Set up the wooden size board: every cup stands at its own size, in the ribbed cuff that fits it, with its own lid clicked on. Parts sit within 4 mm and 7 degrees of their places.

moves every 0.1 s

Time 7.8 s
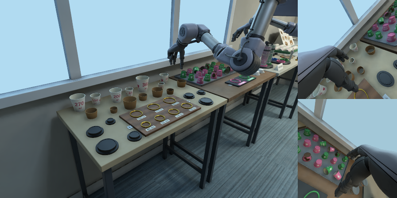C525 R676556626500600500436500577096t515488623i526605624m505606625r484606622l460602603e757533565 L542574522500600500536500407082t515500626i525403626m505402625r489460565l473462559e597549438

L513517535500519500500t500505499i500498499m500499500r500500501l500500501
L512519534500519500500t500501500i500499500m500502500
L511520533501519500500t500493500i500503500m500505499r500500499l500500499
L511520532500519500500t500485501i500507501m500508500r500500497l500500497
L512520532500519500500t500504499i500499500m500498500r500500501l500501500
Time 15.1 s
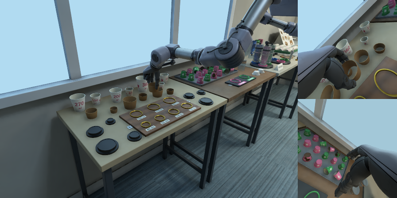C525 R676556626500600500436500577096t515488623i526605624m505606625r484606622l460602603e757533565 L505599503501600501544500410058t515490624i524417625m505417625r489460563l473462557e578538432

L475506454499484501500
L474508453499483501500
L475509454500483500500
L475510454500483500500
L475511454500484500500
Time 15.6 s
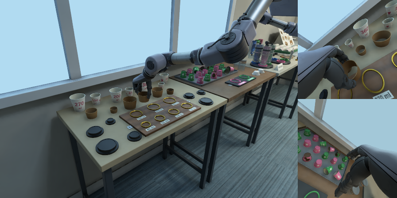C525 R676556626500600500436500577096t515488623i526605624m505606625r484606622l460602603e757533565 L491603479501600501569500428058t515490624i524417625m505417625r489460563l473462557e574529422

L478512460499486501500
L482513466499487501500
L488513478500491500500
L493511488500496500500
L497506495
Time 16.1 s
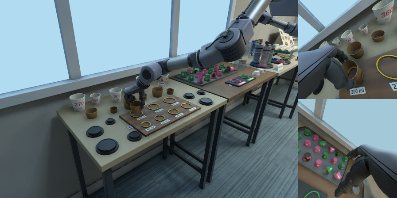C525 R676556626500600500436500577096t515488623i526605624m505606625r484606622l460602603e757533565 L483610463501600501582500442058t515490624i524417625m505417625r489460563l473462557e572529424

hold
hold
hold
hold
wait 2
L501504499
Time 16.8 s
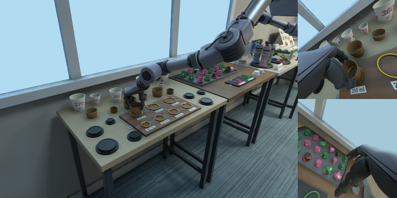C525 R676556626500600500436500577096t515488623i526605624m505606625r484606622l460602603e757533565 L483610463500600500582500442058t515490624i524417625m505417625r489460563l473462557e572529424

L501507497
hold
hold
hold
L500501500
Lt500499500
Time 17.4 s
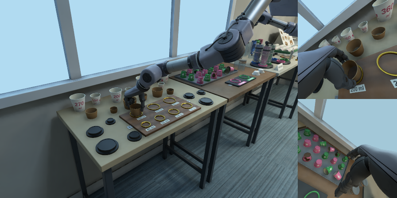C525 R676556626500600500436500577096t515488623i526605624m505606625r484606622l460602603e757533565 L483612462500600500582500442058t515490624i524417625m505417625r489460563l473462557e573530425

L500504500i500501500
L500506500t500501500i500499500m500499500
hold
Lt500501500i500498500m500498500
Lt500502500m500498500
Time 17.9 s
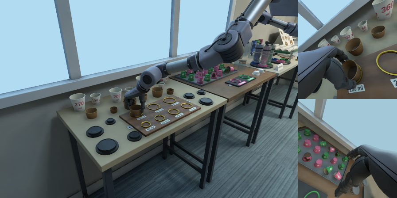C525 R676556626500600500436500577096t515488623i526605624m505606625r484606622l460602603e757533565 L483614462500600500582500442060t515491624i524416625m505416625r489460563l473462557e573531426

L500501500t500504500i500497500m500496500
Lt500507500i501493500m500493500r500500501l500500501
L500500500t500509500i501491500m500491500r500500502
Lt500506500l500500502
Lm500496500
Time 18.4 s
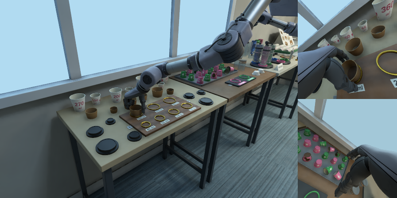C525 R676556626500600500436500577096t515488623i526605624m505606625r484606622l460602603e757533565 L483614462500600500582500442079t515501624i525406625m505406625r489460565l473462559e573531426

Lr500500501
hold
L500492500t500503500i500496500m500496500
L499478501t500507500i501493500m500493500
L495472510t501508500i501491500m500491500
L489476527t501506499
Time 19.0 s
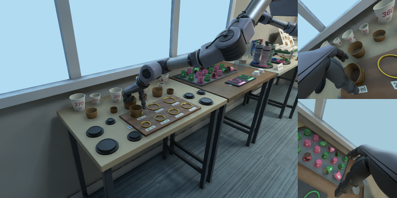C525 R676556626500600500436500577096t515488623i526605624m505606625r484606622l460602603e757533565 L482607463500600500582500442093t515507624i525399625m505399626r489460566l473462559e572528422

L485486541
L482493546
L484501540
L486508533
L491512524
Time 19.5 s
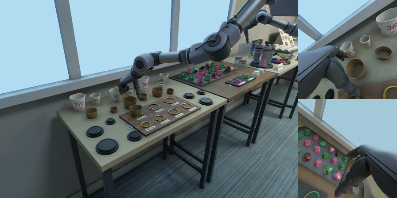C525 R676556626500600500436500577096t515488623i526605624m505606625r484606622l460602603e757533565 L474604484501600500582500442096t515510624i526396625m505396626r489460566l473462559e567534443

L495512514
L498509504
hold
hold
hold
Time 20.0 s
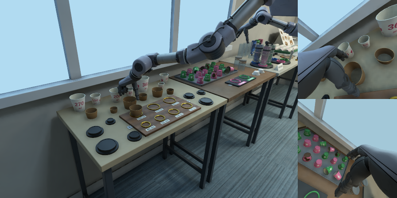C525 R676556626500600500436500577096t515488623i526605624m505606625r484606622l460602603e757533565 L473608488500600500582500442096t515510624i526396625m505396626r489460566l473462559e566534451

L501500500
hold
hold
hold
L500510500t500494501i500504501m500503500
L500518500t500490501i499508501m500506500
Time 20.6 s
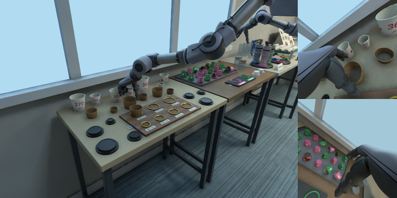C525 R676556626500600500436500577096t515488623i526605624m505606625r484606622l460602603e757533565 L473609487500600500582500442096t515509624i526397625m505397626r489460566l473462559e566534451

L501516501t500488501i499511501m500509500
L500507500t500488500i499510500m500511500
Lt500490500i499509499m500511500
Lt500490500i499508499m500511500
Lt500499500i500498500m500500499
